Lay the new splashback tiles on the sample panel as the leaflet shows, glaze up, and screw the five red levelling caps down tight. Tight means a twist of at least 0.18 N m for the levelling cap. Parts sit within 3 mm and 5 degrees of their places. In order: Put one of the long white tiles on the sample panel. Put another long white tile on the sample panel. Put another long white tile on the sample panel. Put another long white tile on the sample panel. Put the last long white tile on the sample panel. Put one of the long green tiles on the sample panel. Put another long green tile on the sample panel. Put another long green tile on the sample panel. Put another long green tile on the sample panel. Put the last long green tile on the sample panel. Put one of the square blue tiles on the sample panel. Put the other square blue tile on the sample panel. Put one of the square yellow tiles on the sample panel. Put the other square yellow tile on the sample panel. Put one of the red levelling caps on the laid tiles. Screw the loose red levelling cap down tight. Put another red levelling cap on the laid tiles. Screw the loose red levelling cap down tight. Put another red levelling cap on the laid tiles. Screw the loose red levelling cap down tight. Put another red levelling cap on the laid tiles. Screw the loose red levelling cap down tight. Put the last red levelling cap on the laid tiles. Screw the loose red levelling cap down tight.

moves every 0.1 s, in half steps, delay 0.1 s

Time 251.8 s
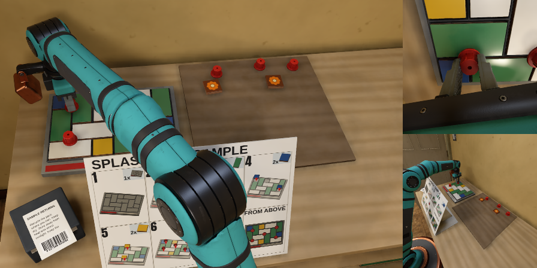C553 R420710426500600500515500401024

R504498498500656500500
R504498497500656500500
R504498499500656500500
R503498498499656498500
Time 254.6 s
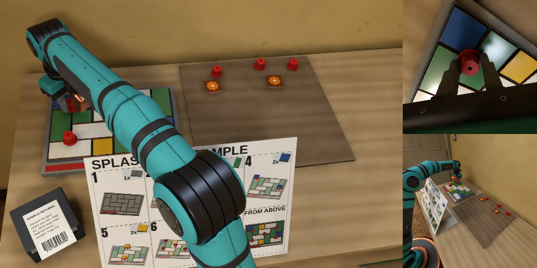C553 R420711426500600500560500580032

R502496499501408502500
R502496499500372500500
R502496499500354500500
R502496499500346500500
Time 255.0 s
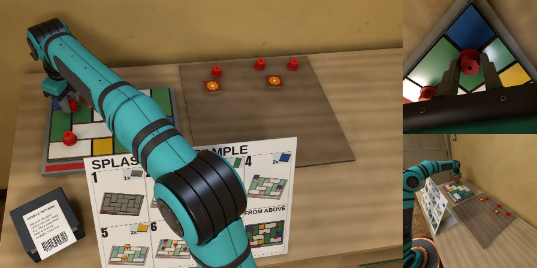C553 R420711426500600500518500598032

R502496498500344500500
R502496498500344500500
R503498499500344500500
R503498499502344501500
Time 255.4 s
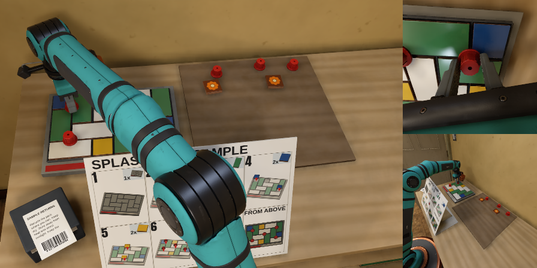C553 R420711426500600499440501580032

R503498500501344501500
R503496498501344502500
R504496498500344500500
R502496498500344500500
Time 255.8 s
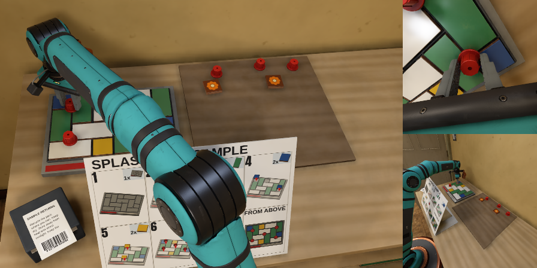C553 R420711426500600500400500509032

R502496498500344500500
R502496498500344502500
R503496499499344502500
R503496500499342502500
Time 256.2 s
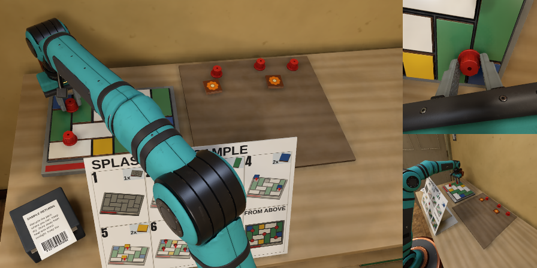C553 R420711426500600500426500433032

R503498500500342500500
R502498499500344500500
R502498499500344500500
R502496500500344500500
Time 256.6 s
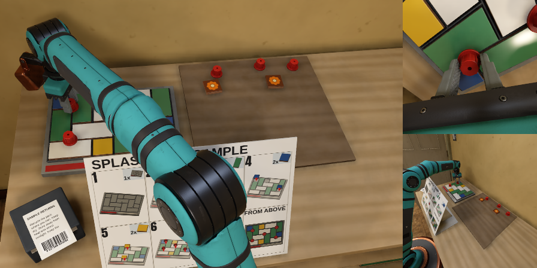C553 R420711426500600500501500400032

R502496500500344500500
R503496499500344500500
R503496499500344500500
R501496499500344500500
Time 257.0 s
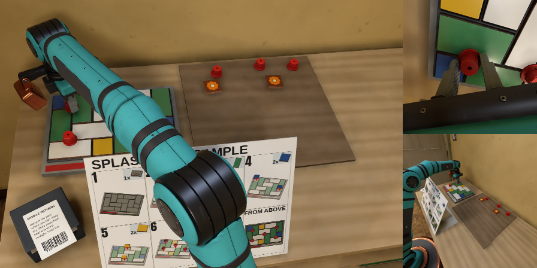C553 R420711426500600500575500433032

R502498499500344500500
R502498499499344498500
R502498500500350498500
R502496498500390500500
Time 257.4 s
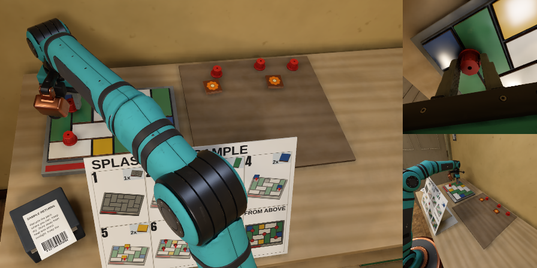C553 R420711426500600500599500510032

R502496498500434500500
hold
R503496499500490500483
hold
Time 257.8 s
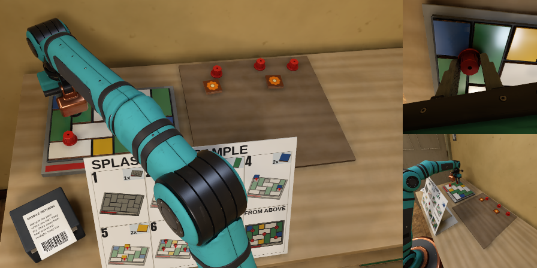C553 R420711426500600500588500547032

hold
hold
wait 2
R503498499500548500500
R503498499500594500500
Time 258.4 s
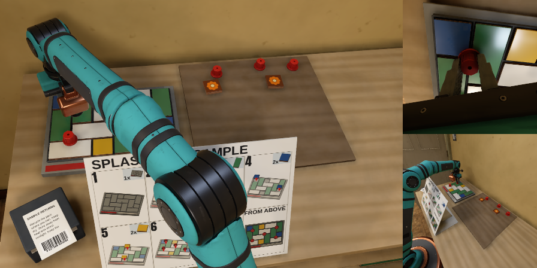C553 R420711426500600500588500547025

R503498499500632500500
R503498499500648500500
R502498498500654500500
R502498498500656500500
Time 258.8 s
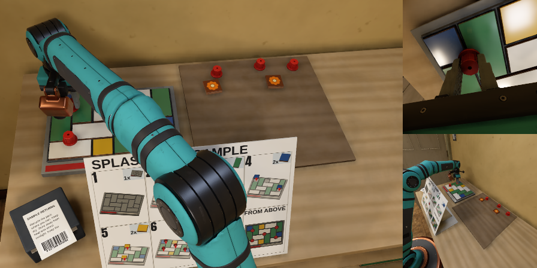C553 R420711426500600500599500483025

R504498499500656500500
R504498498500656500500
R504498499500656500500
R504498498500656500500
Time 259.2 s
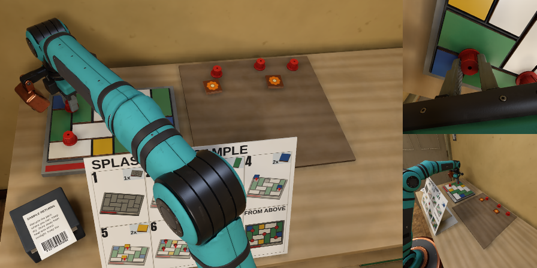C553 R420711426500600500554500416025

R503498499500656500500
R502498499500656500500
R504498498500656500500
R504498497500656500500
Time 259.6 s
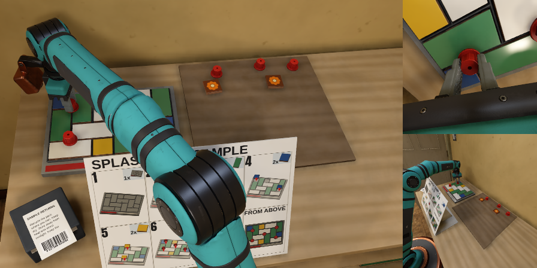C553 R420711426500600500474500404025

R504498499500658500500
R503498498500658500500
R503498497500658500500
R504498498500656500500
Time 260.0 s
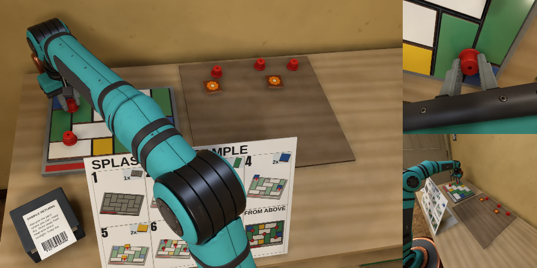C553 R420711426500600500411500455025

R503498497500656500500
R503498496500656500500
R504498498500656500500
R503498497500656500500
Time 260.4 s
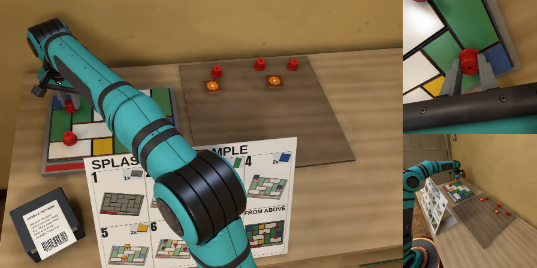C553 R420711426500600500407500536025

R504498498500656500500
R503498497500656500500
R503498497500656500500
R501498498500656500500
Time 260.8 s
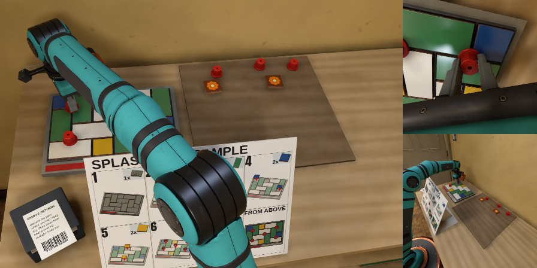C553 R420711426500600500464500593025

R502498499500658500500
R502498498500650500500
R502498498500610500500
R502498499500564500500
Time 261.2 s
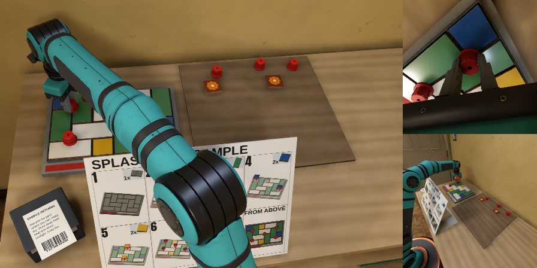C553 R420711426500600500544500590025

R502498499500528500500
hold
hold
hold
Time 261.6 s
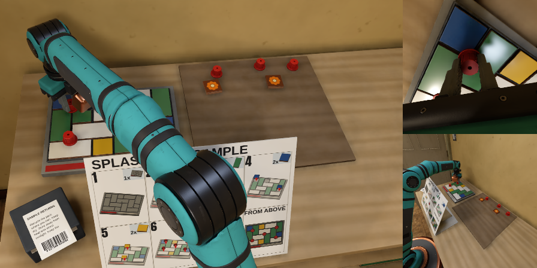C553 R420711426500600500560500580024

hold
R502498499500500500515
R502498499500500500507
hold
hold
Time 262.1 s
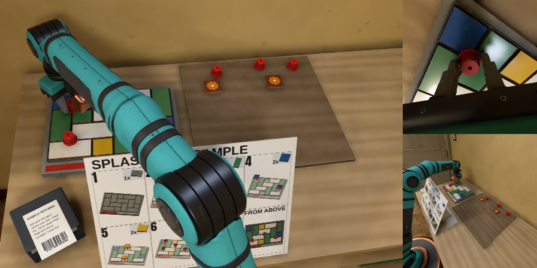C553 R420711426500600500560500580031

R503496498500492500500
R503496498500458500500
R503496498500416500500
R502496499500382500500
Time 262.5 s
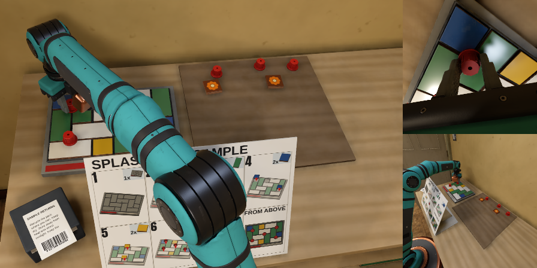C553 R420711426500600500552500586031

R502496499500364500500
R502496499500358500500
R502496500500356502500
R502496498500356502500
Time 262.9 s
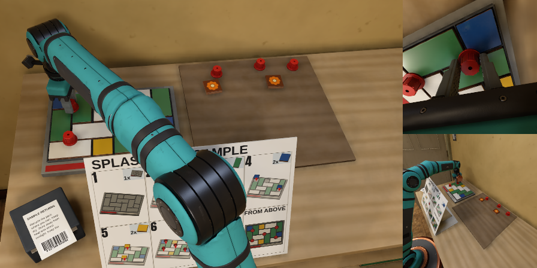C553 R420711426500600500484500599031

R502496499499356502500
R503496499500356500500
R503498500500354500500
R503498500501354501500
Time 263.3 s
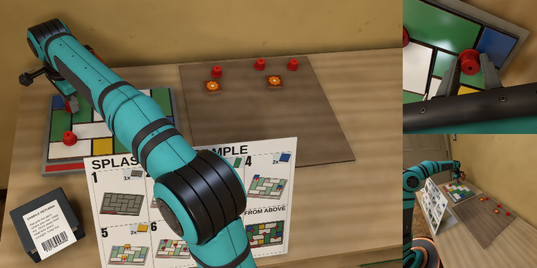C553 R420711426500600499420500560031

R502498499501354502500
R504496499501356502500
R502496498500364500500
R502496498500398500500
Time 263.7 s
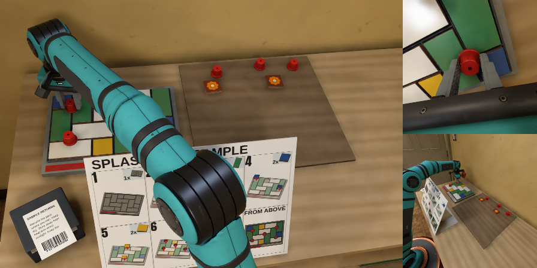C553 R420711426500600500401500486031

hold
hold
R503496499500492500484
hold
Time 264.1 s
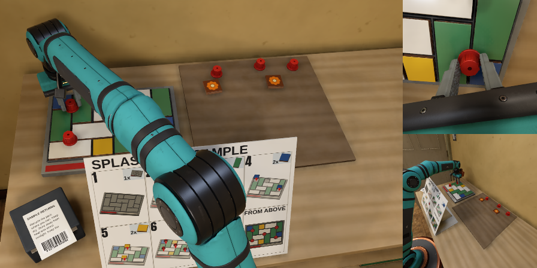C553 R420711426500600500412500453030

hold
hold
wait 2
R503496499500546500500
R503498499500592500500
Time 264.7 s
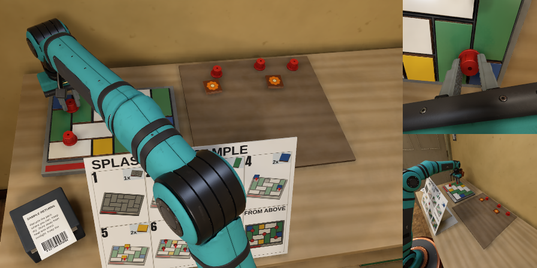C553 R420711426500600500410500456025

R503498499500630500500
R503498499500644500500
R502498498500650500500
R502498500500652500500
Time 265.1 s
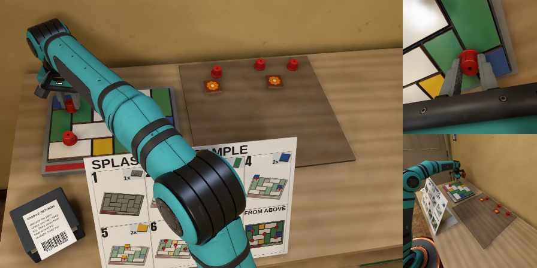C553 R420711426500600499403500526025

R502498499500654500500
R504498498500654500500
R504496499500654500500
R504496498500654500500
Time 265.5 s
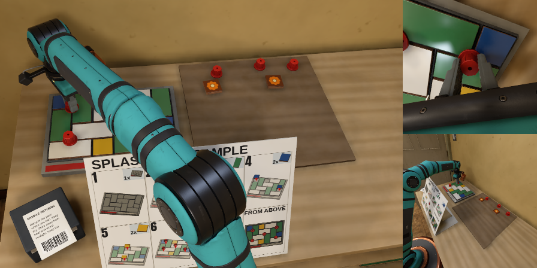C553 R420711426500600500453500588025

R503496499501654498500
R504496499501646498500
R502498498500608500500
R502498498500566500500
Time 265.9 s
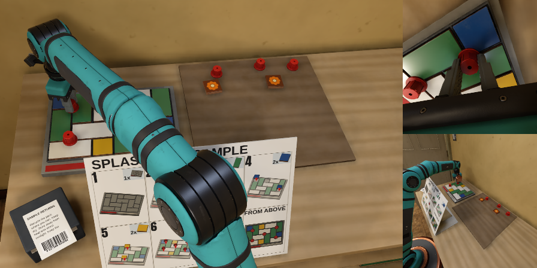C553 R421711426500600500527500596026

hold
hold
hold
hold
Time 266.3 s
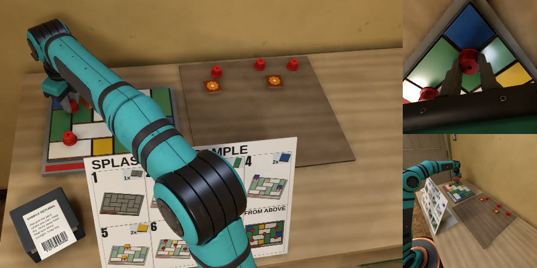C553 R421711426500600500538500592025

R502498499500502500515
R502498499500502500511
R502496499
hold
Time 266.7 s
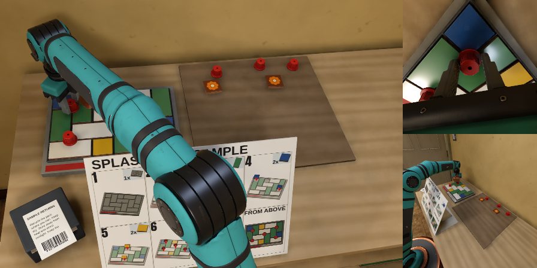C553 R420711426500600500539500592036

R502494499
R502486499
R502472499500498500500
R504446500500496500500
R512422502500488500500
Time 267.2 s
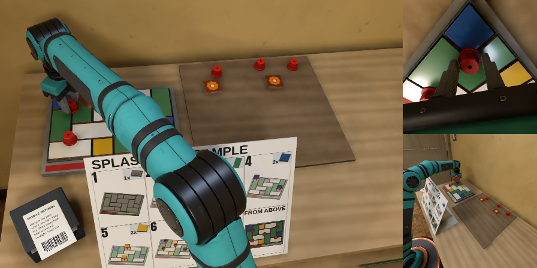C553 R420709426500600500539500592036

R531418511501466502500
R551428520501442502500
R570450528501420502500
R579470531500410500500
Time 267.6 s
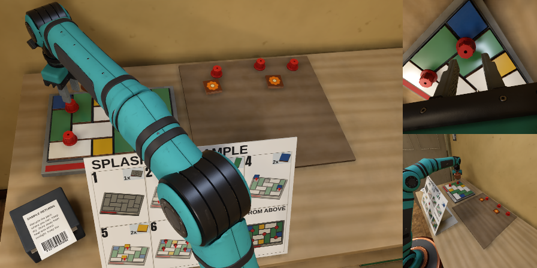C553 R425698428500600500521500598036

R582486532500404500500
R583494534500402500500
R583496534500402500500
R584496534500402500500
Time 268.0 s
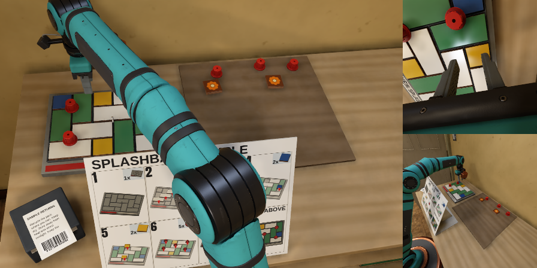C553 R437696433500600500471500596036

R583496534500402500500
R584496534503402499500
R584496534503402500500
R584496533503402500500
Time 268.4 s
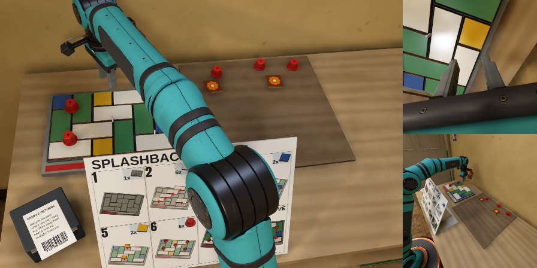C553 R449696439500600499427500568036

R585498534500402500500
R585498535500402500500
R583498535500402500500
R583498534500402500500
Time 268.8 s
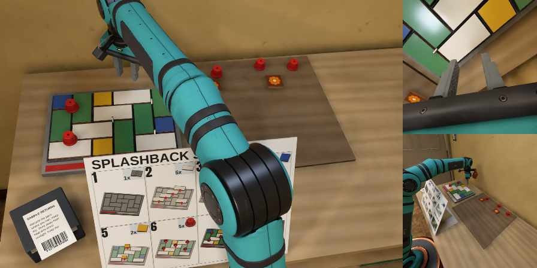C553 R462696444500600500402500522036

R584496533500402500500
R583498534500400500500
R585496533500400500500
R582498534502402500500
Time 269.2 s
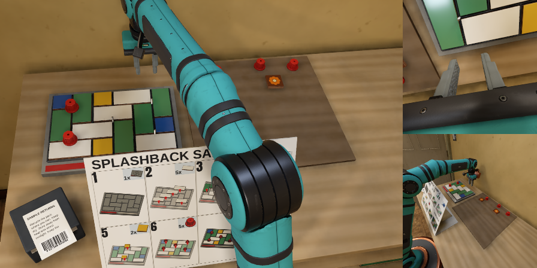C553 R475696450500600499405500470036

R584498533502402501500
R582498534500402500500
R584496535500402500500
R583498535500402500500
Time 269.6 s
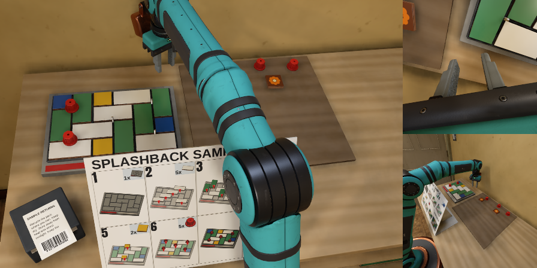C553 R487696455500600500433500426036

R583498534500402500500
R582498532500402500500
R582496534500402500500
R582496533500400500500
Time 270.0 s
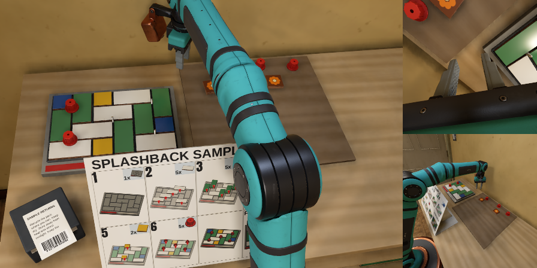C553 R500696461500600500479499402036

R584496534500400500500
R582498533502402500500
R580504534502404500500
R576516532500408500500
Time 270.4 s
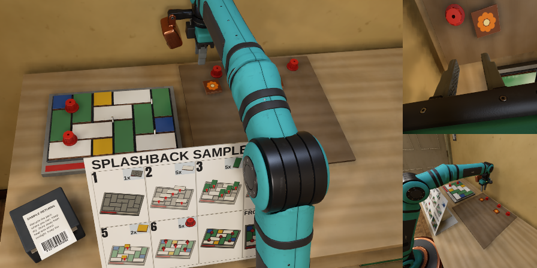C553 R513696466499600500531500405036

R567536527501420498500
R553552520501436498500
R533554512501458498500
R517544504
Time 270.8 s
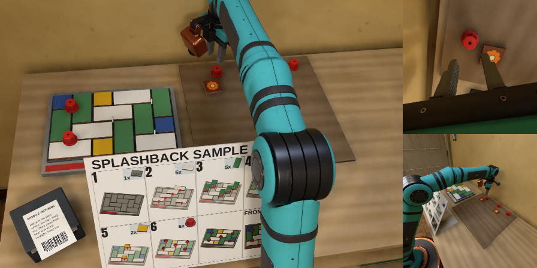C553 R523702471500600500567500426036

R507528501500490500500
hold
hold
hold
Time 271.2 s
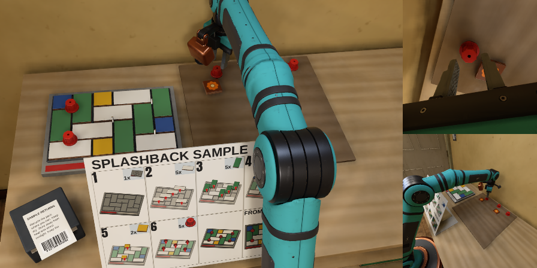C553 R524707471500600500572500431036

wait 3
R497498497
hold
hold
R497506497
R497516497
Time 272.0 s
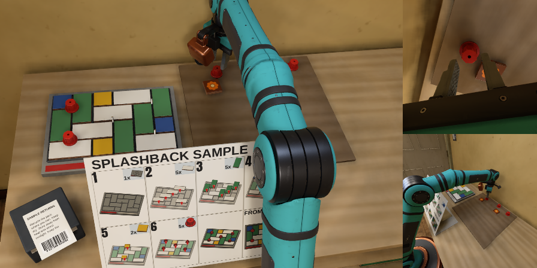C553 R524707471500600500572500431036

R499528499
R499536499
R499536499
R500532497
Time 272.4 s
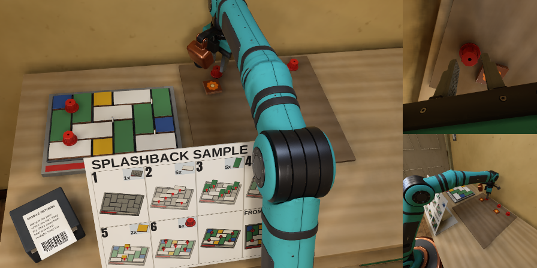C553 R524712471500600500572500431036

R500522497
R500514497
hold
hold
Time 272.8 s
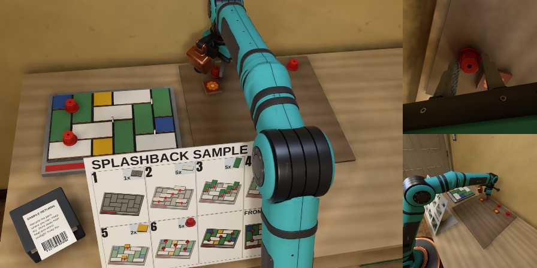C553 R524715471500600500572500431036

hold
R499498499500500500480
hold
hold
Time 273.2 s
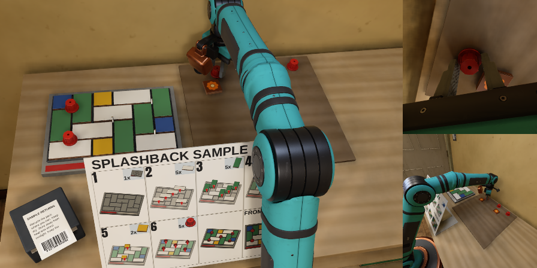C553 R524716471500600500572500431025

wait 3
R500484497
R500468497
R500448497
R500436497
